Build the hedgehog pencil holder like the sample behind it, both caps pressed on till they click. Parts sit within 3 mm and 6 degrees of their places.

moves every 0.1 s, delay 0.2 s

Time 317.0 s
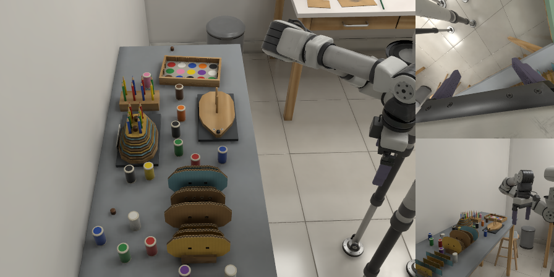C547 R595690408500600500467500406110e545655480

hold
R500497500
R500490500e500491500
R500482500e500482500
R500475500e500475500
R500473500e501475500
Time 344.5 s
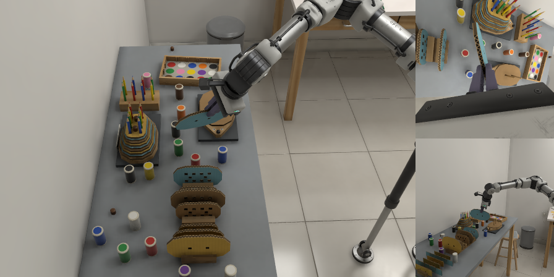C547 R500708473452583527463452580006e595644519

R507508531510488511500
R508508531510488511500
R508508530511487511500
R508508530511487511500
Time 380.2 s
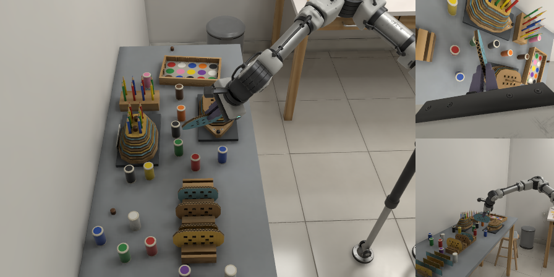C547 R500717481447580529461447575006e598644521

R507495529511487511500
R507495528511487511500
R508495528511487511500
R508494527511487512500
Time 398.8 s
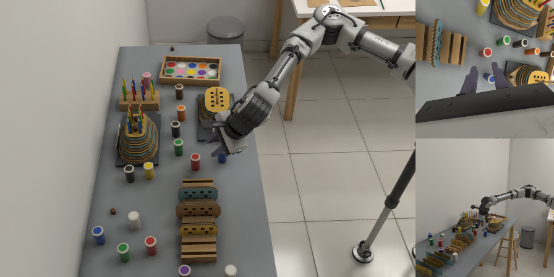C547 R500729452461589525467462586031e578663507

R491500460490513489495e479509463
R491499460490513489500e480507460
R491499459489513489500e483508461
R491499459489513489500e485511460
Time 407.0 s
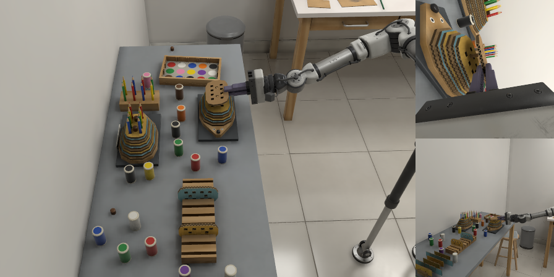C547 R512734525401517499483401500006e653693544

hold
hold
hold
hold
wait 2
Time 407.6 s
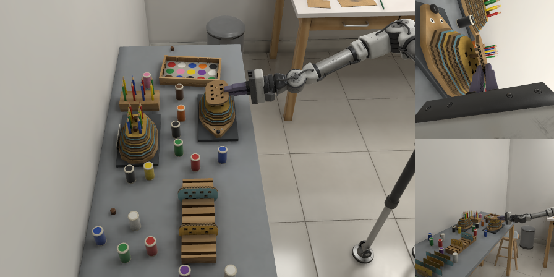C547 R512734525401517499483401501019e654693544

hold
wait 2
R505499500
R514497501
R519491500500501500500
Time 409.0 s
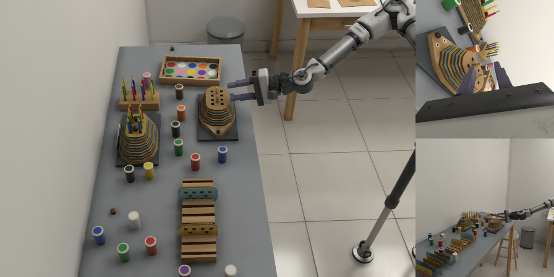C547 R515728514406531512472406518039e638666544

R489501467489513488500
R489502467489513489500e456486482
R490502467489513489500e459490481
R490502467489513488500e461492480
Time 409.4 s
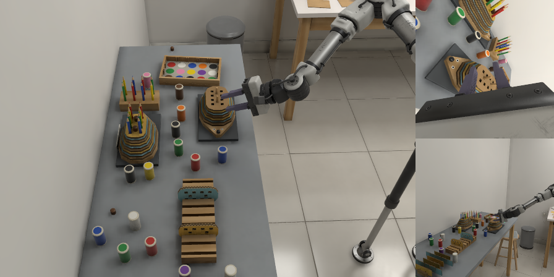C547 R510728501415548522462415538034e620657538

R491501467489513488500
R490501467489514488497
R491501466489514489500
R491501466489513489500
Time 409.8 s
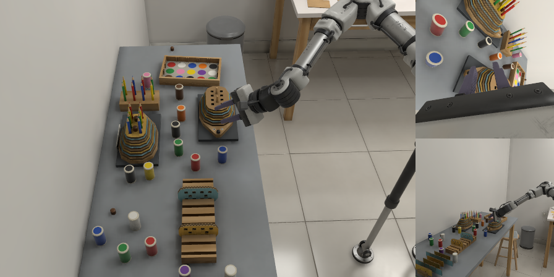C547 R506729488428564528458429557034e604654530

R491501466489513489496
R491501466489513488497
R491501465489513488500
R491501465490513489500
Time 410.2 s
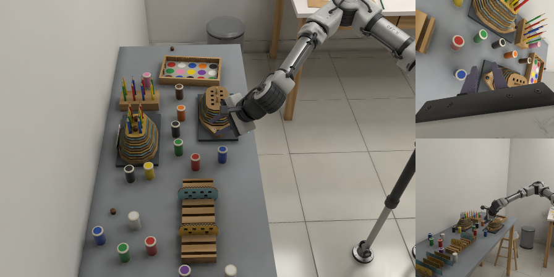C547 R503729474445579529461446574028e591656520

R492501464489513489500
R492500465489513489500
R491500465489512489500
R491500464490512489496
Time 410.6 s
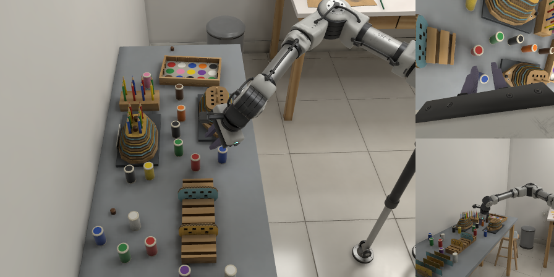C547 R499730460464590524468464588028e580661509

R491500464489513489500e479509467
R491499464489513489495
R491499465489513489500
R492500466490512490500
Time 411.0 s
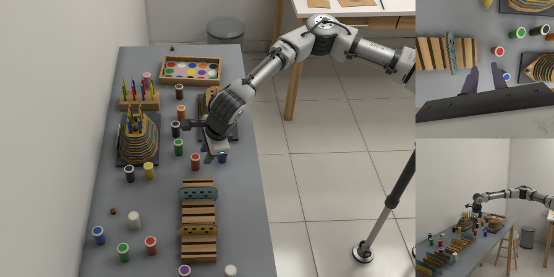C547 R495729445482597515481482596028e572665496

R492501469491511491500
R494506476493508493500
R496513486496505496500
R498515494498503498500e498506493
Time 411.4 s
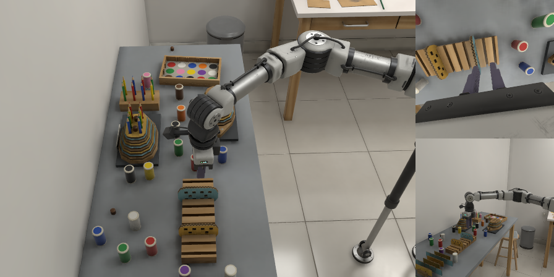C547 R492729432498600503495497600023e566670483

R499509498
hold
hold
hold
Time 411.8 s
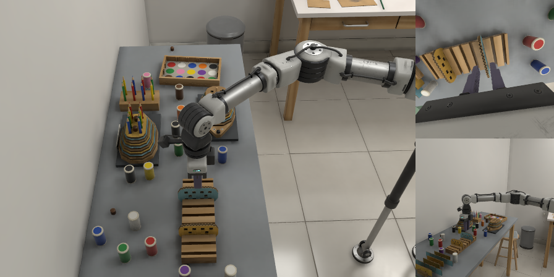C547 R491734430501600500499500600023e565672481

R500509501
R500518501500499500500
R500524501
R500520500
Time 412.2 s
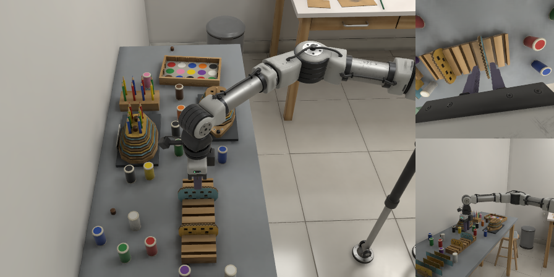C547 R491737430501600500498500600023e565674481

R500512500
hold
hold
R500500500500500500484
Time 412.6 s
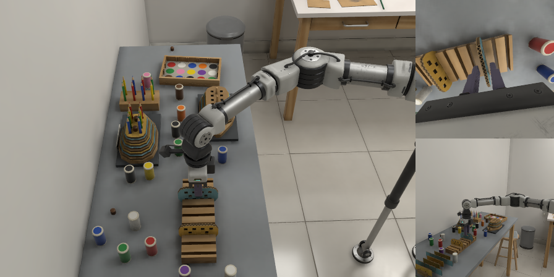C547 R491743430501600500498500600023e565677481

hold
hold
hold
hold
hold
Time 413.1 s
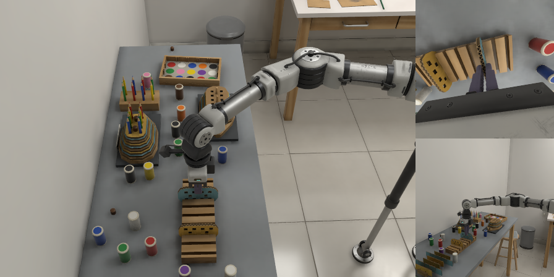C547 R491743430501600500498500600007e565677481

R500500500500500500497
hold
hold
R500489500
R500477500
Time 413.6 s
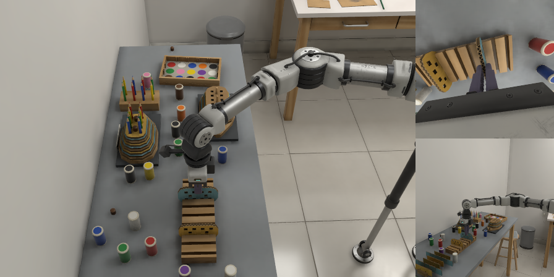C547 R491743430501600500498500600006e565677481

R500464502e501478502
R501460505501498501500
R503469517505494505500
R505484529509489509500
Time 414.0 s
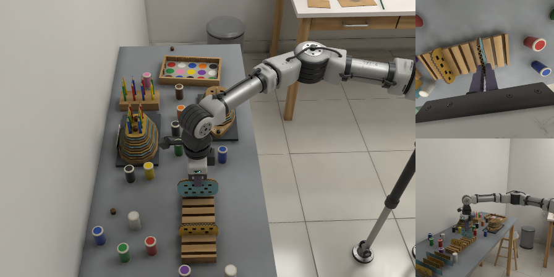C547 R491731431500600500497500600006e565670482

R506495537511487511500
R506497537511487511500
R506497536511487511500e518485533
R506497536511487511500e520483532
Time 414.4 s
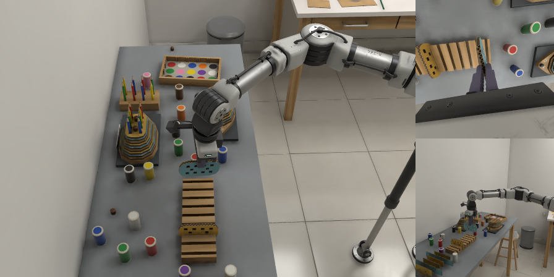C547 R494726444485598513482485597006e571664495

R506497537511487511500
R507498536511487511500
R506497535511487511500
R506496535511487511500
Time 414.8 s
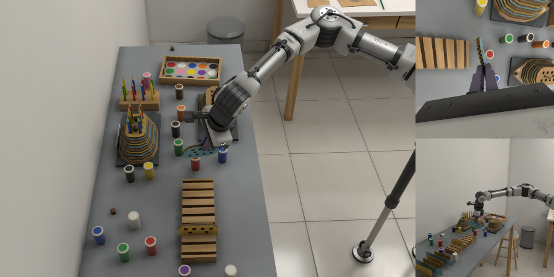C547 R496725458467591523469466589006e580659507

R506496536511487511500
R506496535511486511500e529488527
R506496535511487511500e530489526
R506496535511487511500e531491525
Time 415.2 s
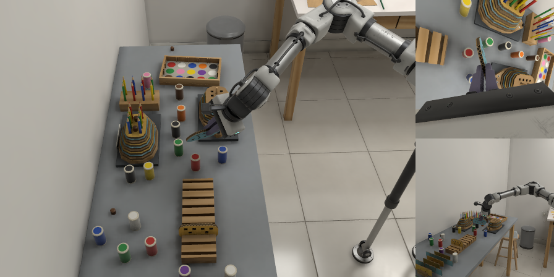C547 R499724472448581528460448575006e590655519

R507497535511487511500e532495524
R506496534511487512500e534496524
R507495534511487512500e535499523
R507495533510487511500
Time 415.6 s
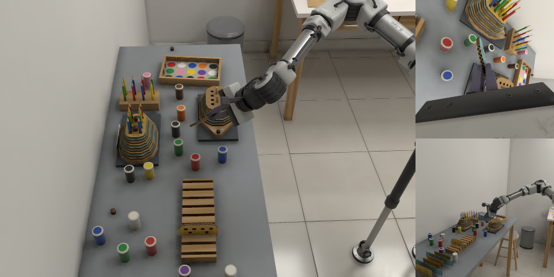C547 R501722486431566529457431558006e603652528

R507496533510487511500
R507496533511487511500
R507496533511486512500
R508495533511486512500e539505515
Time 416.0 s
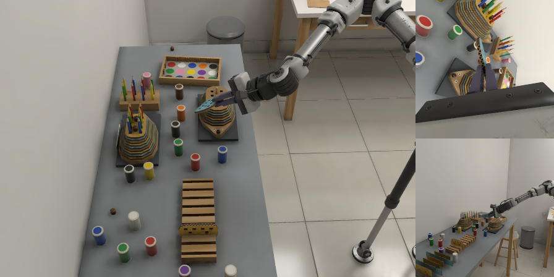C547 R504720499417551523461417539006e618653537

R508495533511487511500e538508513
R508495532511487511500e538512512
R508496532511487512500e538523512
R509498531511487511500
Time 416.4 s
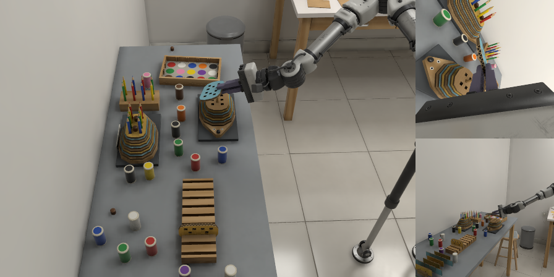C547 R508718512407534513469407519006e634657542

R508507527510488510500
R506517522508490508507
R504524513505494505500
R502522506
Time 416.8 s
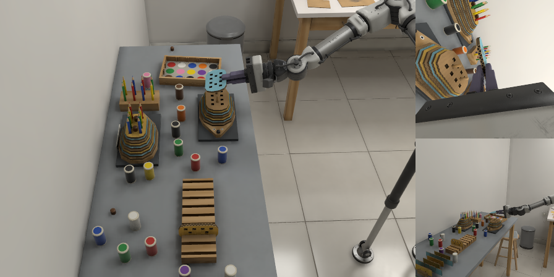C547 R511721524402519501481402502006e649674546

R501513501
R500505500
hold
hold
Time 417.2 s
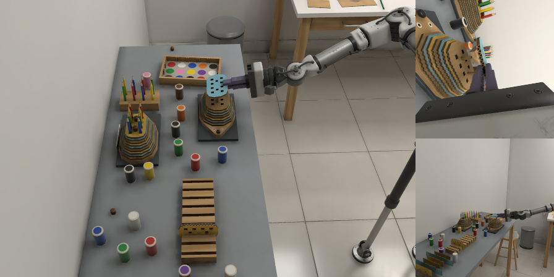C547 R511727525402518499482402500006e651683545

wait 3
R500507501500499501500
R500514502
R500516502499500501500
R500511500
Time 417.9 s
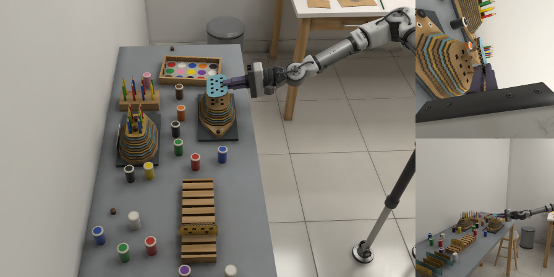C547 R511728525401517499483401500006e652688545

R501509500
R501508500
hold
hold
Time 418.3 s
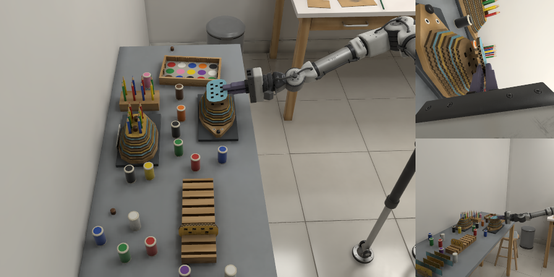C547 R511733526401516499484401500006e652693544

hold
hold
hold
hold
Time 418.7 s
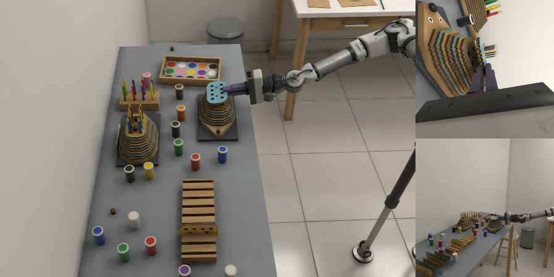C547 R511734525401516499484401501006e652693544

hold
R501500499
hold
hold
R501500500500500500519
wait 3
R500500500
hold
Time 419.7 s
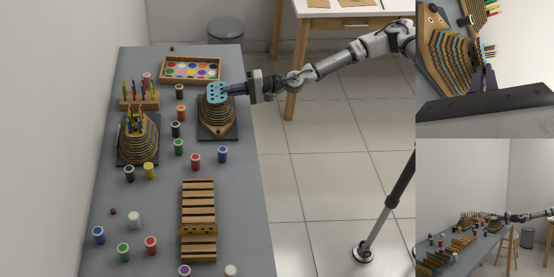C547 R512734525401516499484401500020e653693544

R505499500
R514497500
R519491499e518492501
R515482497499501499500e510478503
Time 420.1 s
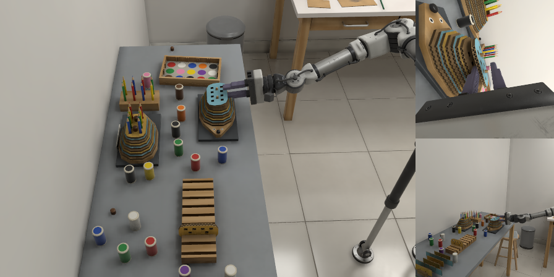C547 R513734525401517499483401500025e655692544

R505481487496504497500e492459506
R496489474493508493500e468449505
R491499463491511490500
R489502459490513489500
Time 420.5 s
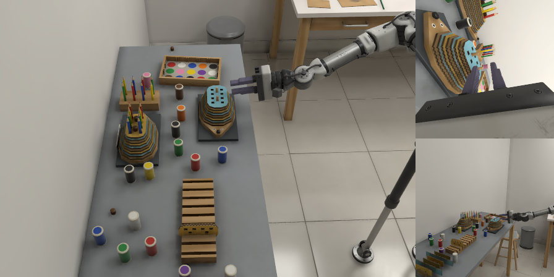C547 R517728522402519502481402505025e652679546

R489502458489513489500
R489502458489513488500
R490502458489513488500
R490502457489513488500
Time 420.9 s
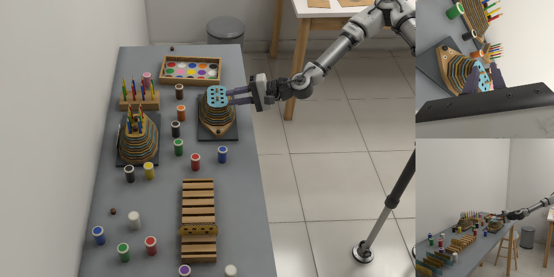C547 R513728506407535514469408523025e630664543

R490502457489513489500e452494479
R490502457489514489500e453498477
R491503457489514488500e455502476
R491502456490513488500
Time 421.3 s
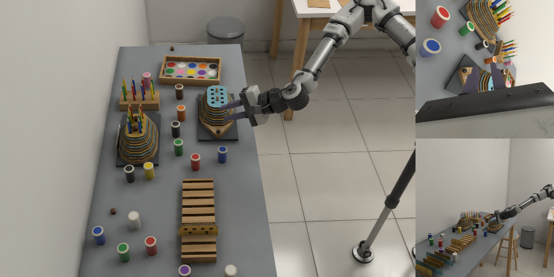C547 R509729489418552523461418542025e610661534

R492502456489513488500
R491502456489513489500
R491501456489513489497
R492502455489513489497
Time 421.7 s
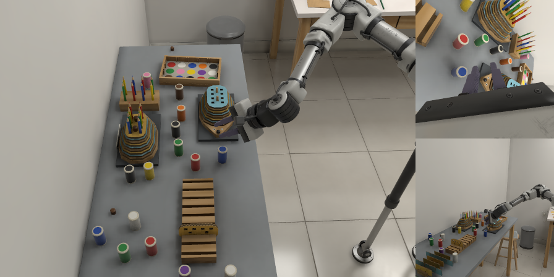C547 R505730471433568528458433561025e593662523

R492502455489513489500
R492501455489513489500
R492501455489513489500
R492501455490513489500
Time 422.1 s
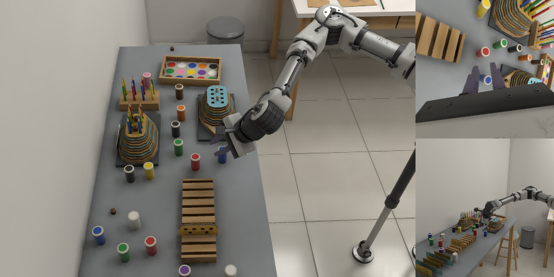C547 R502731453450582528462450578022e579666509

R492501455490512488500
R492500454489512489500e478508457
R492501454489513489500e481506456
R492500454489513489500
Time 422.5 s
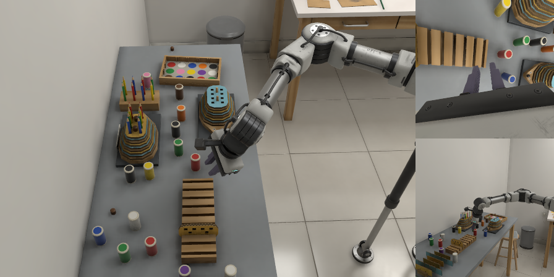C547 R499731435469592522470468590022e569671493

R492500454489513489500
R491499454489513489500
R492501456490512490500
R493502461491511491500
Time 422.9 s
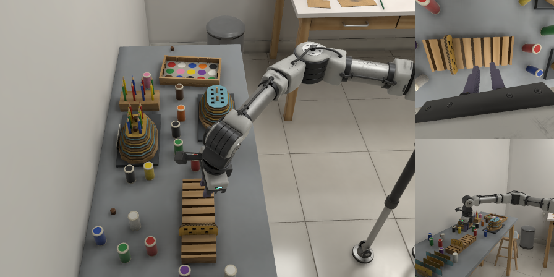C547 R495731416487598512484486598022e563674474

R495507471493508494500
R496513482496505496500
R498515492
R499509497499501500500
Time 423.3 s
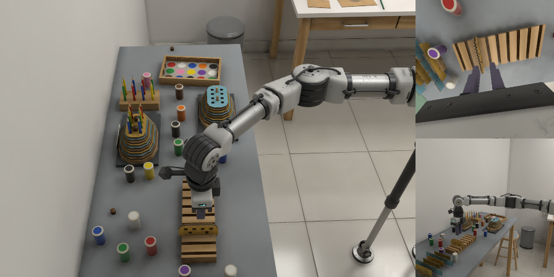C547 R492733402499600501496499600022e561678459

Re500496503
hold
hold
R499509501
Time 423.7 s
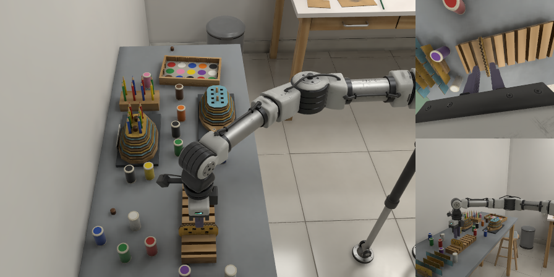C547 R492736401500600500498500600022e561678459

R498517502499500499500
R498521502
R499518501
R500511500
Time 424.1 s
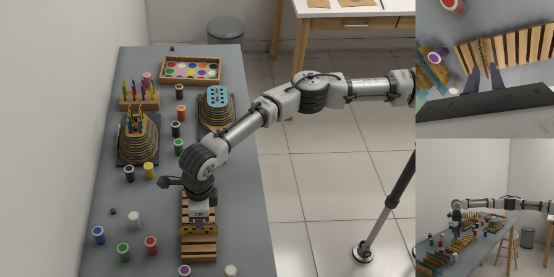C547 R492740401501600499498501600022e561681458

R500504500
hold
R500500500500501500485
hold
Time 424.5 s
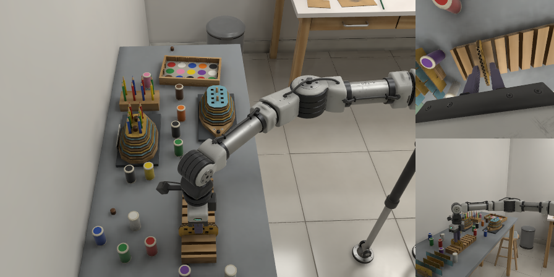C547 R492744401501600499498501600022e562682458

R500501500
hold
hold
hold
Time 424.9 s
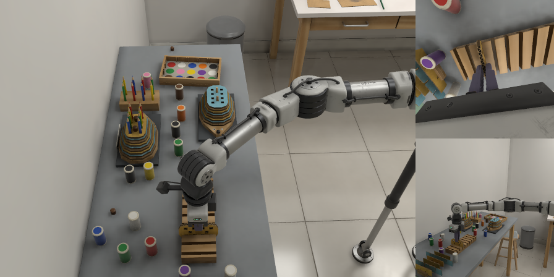C547 R491744401501600499499501600007e562682458

R500501500500500500497
hold
hold
R500490500
R500478501
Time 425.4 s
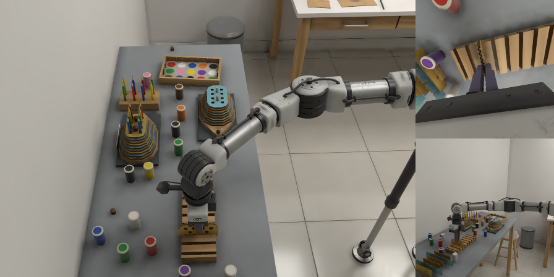C547 R491744401501600499499501600006e562682458

R500464502500499500500
R501460506501498501500
R502469520505494505500e501481524
R504484537509490509500e503485540
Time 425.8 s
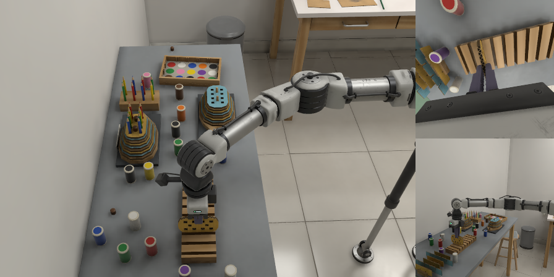C547 R492732402500600499497501600006e561677460

R506496547511487511500e506490549
R506499547511487511500e510491549
R506499546511487511500
R506498546511487511500
